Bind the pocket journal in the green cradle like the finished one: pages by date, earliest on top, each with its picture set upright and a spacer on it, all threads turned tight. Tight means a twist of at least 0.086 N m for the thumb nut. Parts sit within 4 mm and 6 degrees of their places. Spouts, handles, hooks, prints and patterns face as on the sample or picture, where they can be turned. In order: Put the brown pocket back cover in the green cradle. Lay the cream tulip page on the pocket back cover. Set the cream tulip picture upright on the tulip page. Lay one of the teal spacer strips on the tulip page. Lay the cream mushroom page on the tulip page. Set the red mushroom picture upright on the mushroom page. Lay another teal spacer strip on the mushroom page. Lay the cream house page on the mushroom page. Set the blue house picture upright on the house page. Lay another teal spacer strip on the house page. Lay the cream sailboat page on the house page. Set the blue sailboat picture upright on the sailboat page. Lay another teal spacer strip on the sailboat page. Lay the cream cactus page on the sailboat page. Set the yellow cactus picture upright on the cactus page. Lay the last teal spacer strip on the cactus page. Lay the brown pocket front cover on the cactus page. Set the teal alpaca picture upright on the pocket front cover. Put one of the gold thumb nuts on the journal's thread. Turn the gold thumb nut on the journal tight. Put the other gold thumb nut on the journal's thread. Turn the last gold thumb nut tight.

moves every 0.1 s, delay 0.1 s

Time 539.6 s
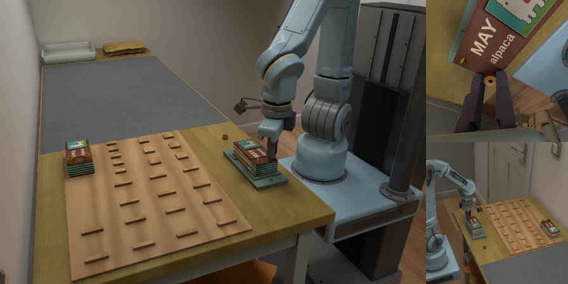C527 R534603436500600500537500593016e576499482

R501500499500520500500
R503500498500541500500
R503500498499548500500
R502500497499548500500
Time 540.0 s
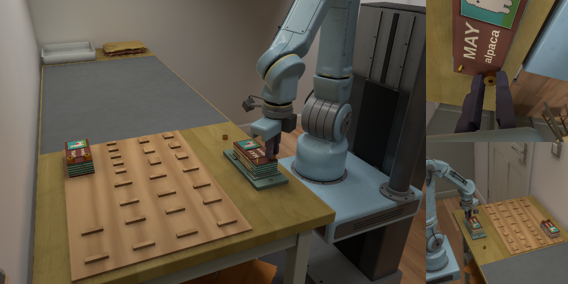C527 R534603435500600500570500572016e576499482

R502500497500548500500
R501500497500549499500
R500500497500549500500
R499500497500549500500
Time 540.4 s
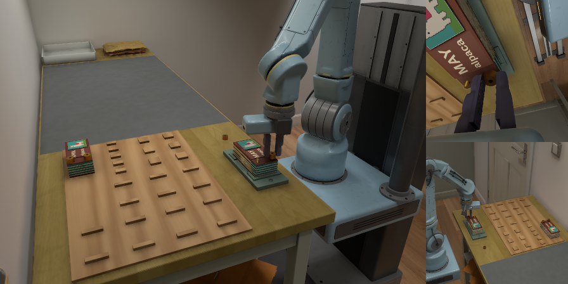C527 R535603434500600500600500499016e576499481

R499500497500548500500
R499500497500548500500
R498500497500549500500
R498500498499550500500
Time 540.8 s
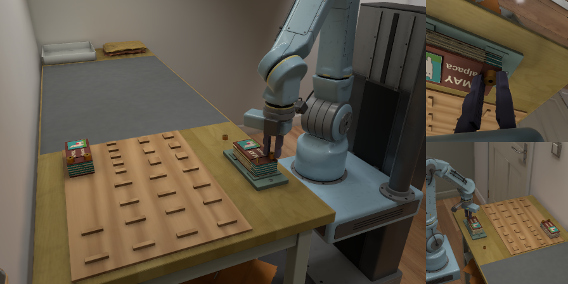C527 R535603432500600500573500432016e575499480

R497500498499550500500
R497500499500551500500
R496500499500550499500
R496500500499551500500
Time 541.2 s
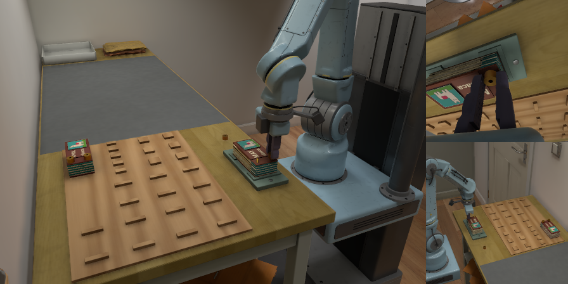C527 R534603432500600500517500401016e574499480

R496501501499551500500
R497501502500551500500
R497500502500551499500
R497500503499551500500
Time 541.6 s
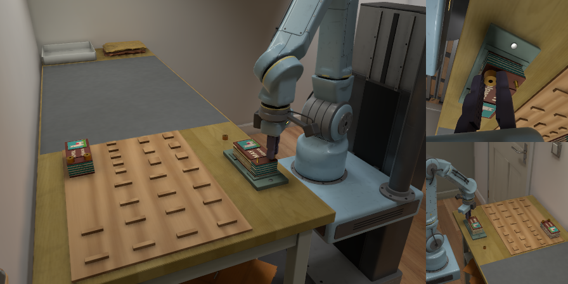C527 R532603432500600500444500417016e573499479

R497500503499551500500
R498501504499551500500
R499501504500551500500
R500500504500550500500
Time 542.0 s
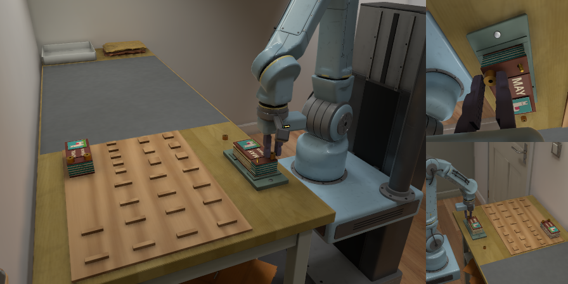C527 R531603433500600500401500488016e574499479

R500500504499551500500
R501500504499551500500
R502500504500545499500
R501500502500527500500
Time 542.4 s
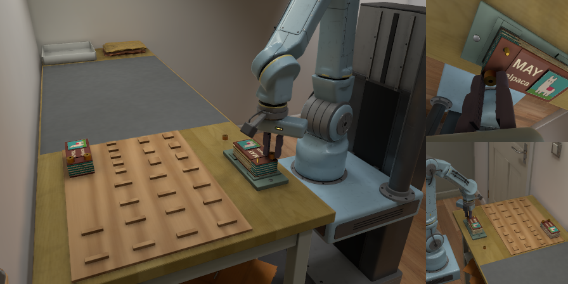C527 R531603435500600500414500551016e574499480

R501500501500510500500
hold
hold
R500500501500494500510
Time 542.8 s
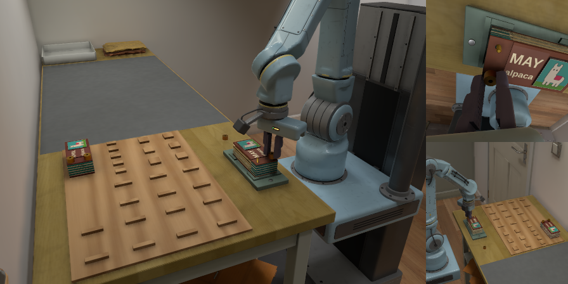C527 R532603435500600500424500564016e575499480

R499500500500486500507
R498500499500472500500
R497500497500458500500
R498500497501450500500
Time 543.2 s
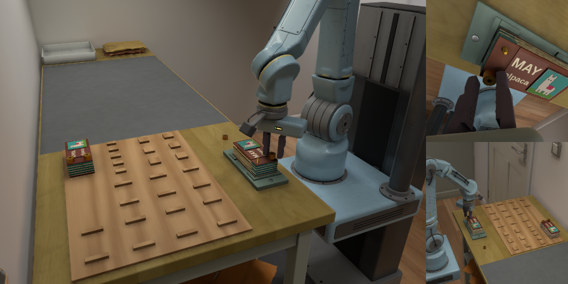C527 R531603434500600500404500529023e574499480

R499500496501450500500
R500500495500449500500
R501500495500449500500
R502500496500449500500
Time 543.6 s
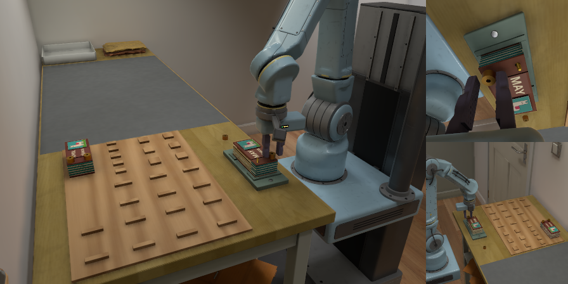C527 R531603433500600500407500464023e573499479

R503501497501450500500
R504500497501449500500
R504500498500450500500
R504500499500449501500
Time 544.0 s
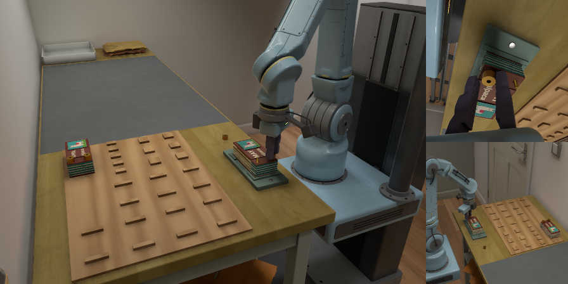C527 R532604431500600500457500410023e573499479

R504500499500450501500
R504500500500450500500
R504500501500449500500
R505500502500449501500
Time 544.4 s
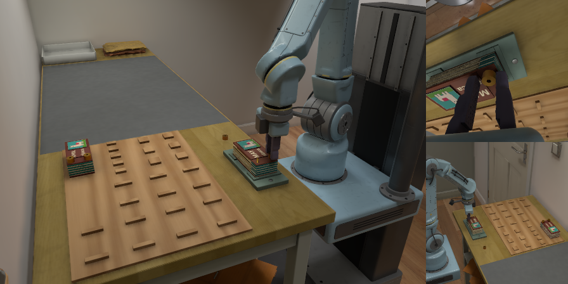C527 R534604431500600500530500405023e574499479

R504500502501450501500
R503500503501451500500
R502500504500451500500
R502500505500452500500
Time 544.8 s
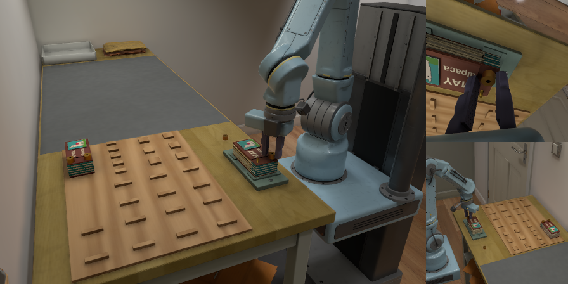C527 R535604433500600500591500459023e575499481

R501500504500452501500
R500500504500451501500
R499500504500451500500
R498500504500452500500
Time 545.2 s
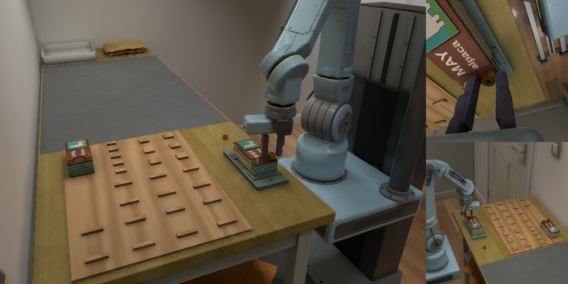C527 R536604434500600500598500522023e576499482

R498500504500452500500
R498500504500452501500
R497500503500452501500
R497500502501452500500
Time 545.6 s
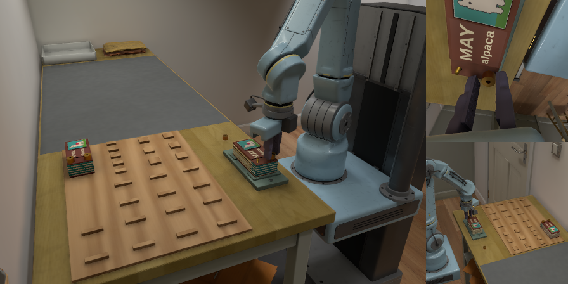C527 R535604436500600500559501580023e576499482

R496500501501451500500
R495500500500451500500
R496500499500451500500
R497500498500462500477
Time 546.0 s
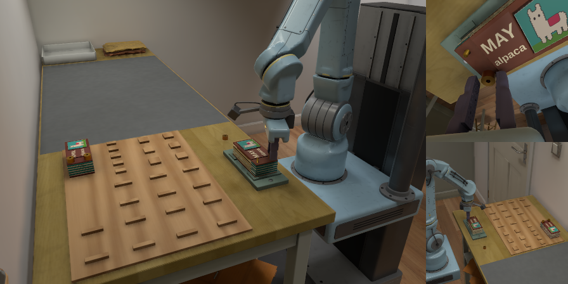C527 R533604436500600500490500600023e576499482

R499500498500482500500
hold
hold
hold
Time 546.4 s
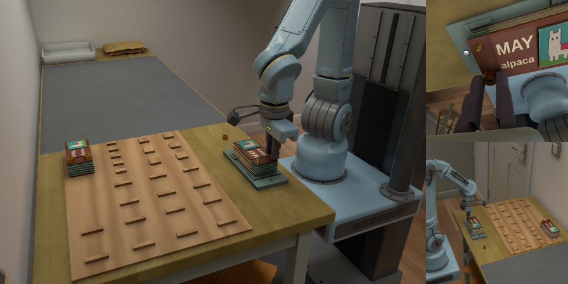C527 R532604436500600500466500594016e575499481

hold
R501500500500520500500
R502500501500540500500
R503500500500547500500
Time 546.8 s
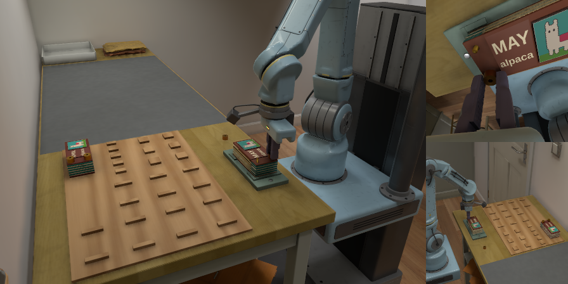C527 R533604436500600500494500600015e575499481

R503500500500548500500
R503500499500548500500
R503500499499547500500
R502500498499547500500
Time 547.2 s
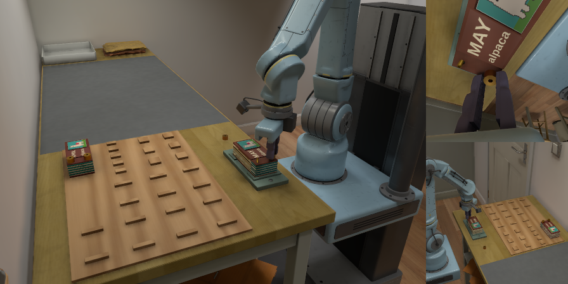C527 R534604435500600500561500580015e576499482

R502500498500548500500
R502500497500548499500
R501500497499549500500
R500500497500548500500
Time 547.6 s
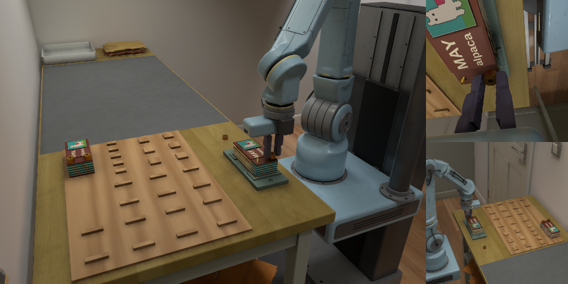C527 R535604434500600500596500529015e576499481

R500500497500548500500
R499500497500549500500
R499500497500549500500
R498500498500550499500
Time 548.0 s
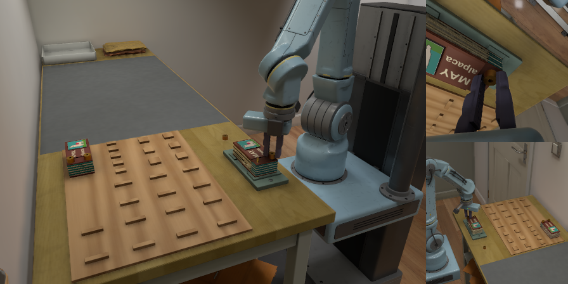C527 R535604433500600500591500458015e575499481

R498500498499550500500
R497500499499550500500
R497500499500550499500
R497500499500550499500
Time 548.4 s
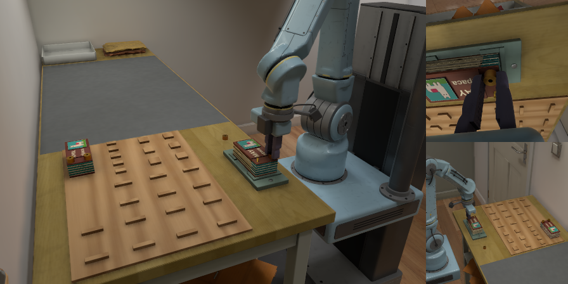C527 R534604432500600500529500404015e574499479

R497500500500550500500
R497500501499550500500
R497500501499550499500
R497500501500550499500
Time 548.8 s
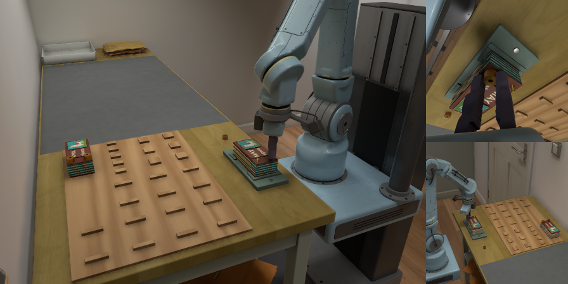C527 R532604432500600500464500407015e574499479

R497500502500550499500
R498500503499550500500
R499500503499550500500
R499500503500549500500
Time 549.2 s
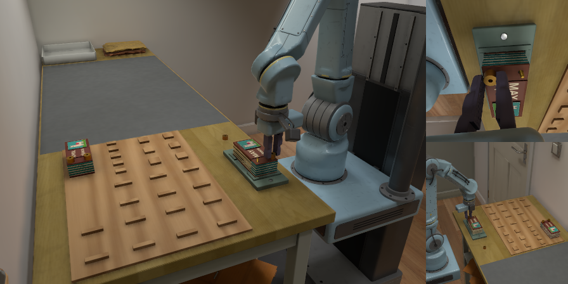C527 R531604433500600500407500464015e573499479

R499500503500550500500
R500500503500550500500
R501500503499549500500
R501500503499549500500
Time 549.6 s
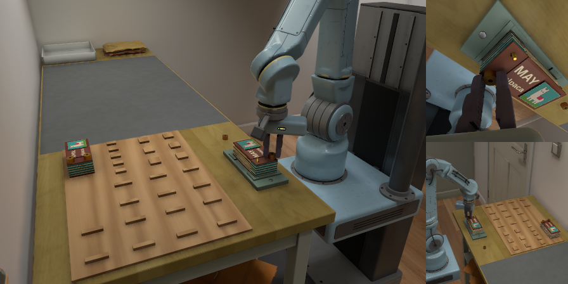C527 R531604434500600500404500529015e574499479

R501500502500535500500
R501500501500515500500
hold
hold
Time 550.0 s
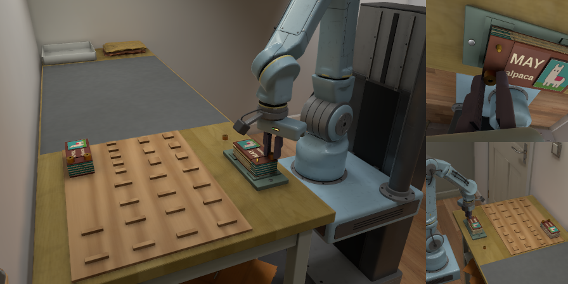C527 R532604435500600500424500564015e574499480

R499500500500494500510
R499500500500486500507
R498500499500471500500
R497500497500458500500
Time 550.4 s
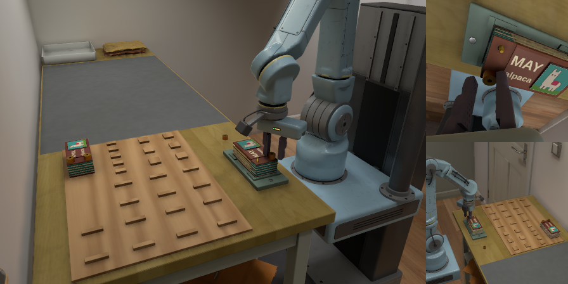C527 R531604435500600500411500545023e574499480

R498500496500451500500
R499500496500450501500
R500500496500450501500
R501500496501450500500
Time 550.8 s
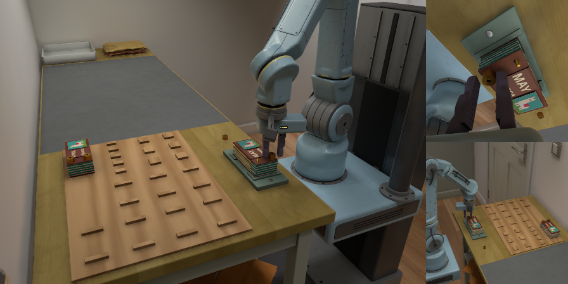C527 R531604433500600499404500473023e573499479

R502500496501450500500
R503500496500450500500
R503500497500449500500
R504500498500449501500
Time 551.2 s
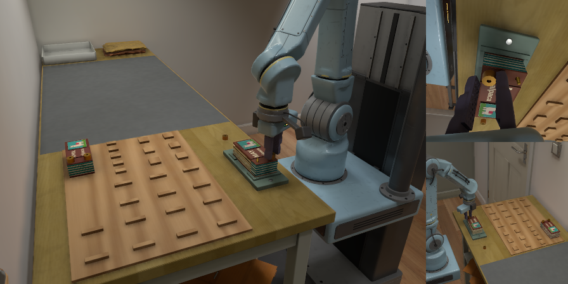C527 R532604432500600500440500420023e573499479

R504500498500449501500
R505500499501450500500
R504500500501450500500
R504500501500450500500
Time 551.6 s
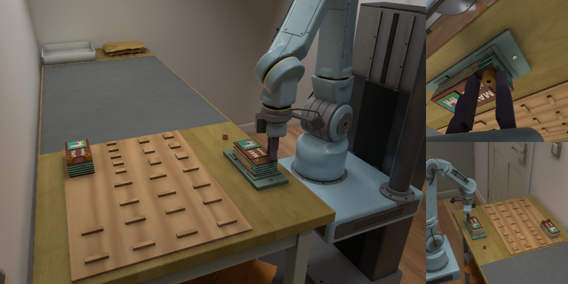C527 R534604431500600500522500402023e574499479

R504500502500451501500
R504500503500452501500
R504500503500451500500
R502500503500452500500
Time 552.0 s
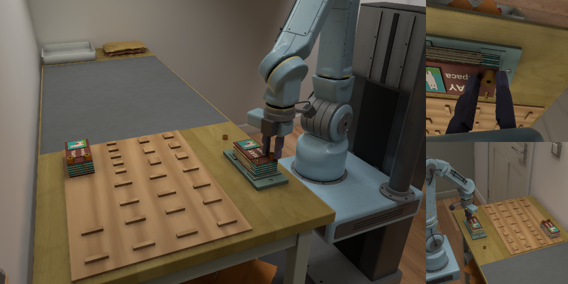C527 R535604432500600500582500442023e575499480

R501500504500452501500
R501500505500452501500
R501500505501451500500
R500500504501451500500
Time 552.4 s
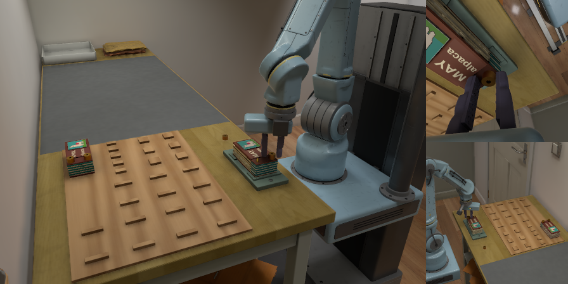C527 R536604434500600500599500510023e576499481

R498500504500451500500
R497500504500452500500
R497500503500452501500
R497500503500451501500
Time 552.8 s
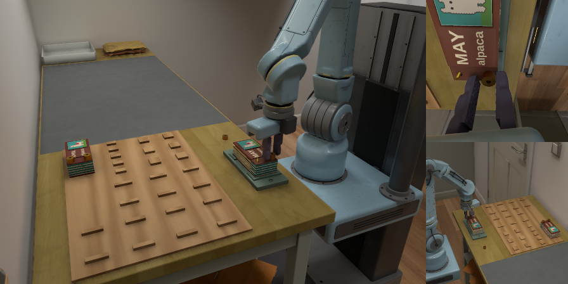C527 R535604435500600500574500567023e576499482

R497500502500452500500
R496500501500452500500
R496500501500452500500
R496500500500452500500
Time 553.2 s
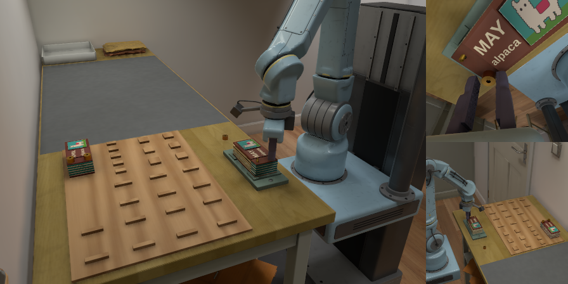C527 R533604436500600500502500600023e576499482

R497500498500460500477
R498500498500479500500
R500500499
hold
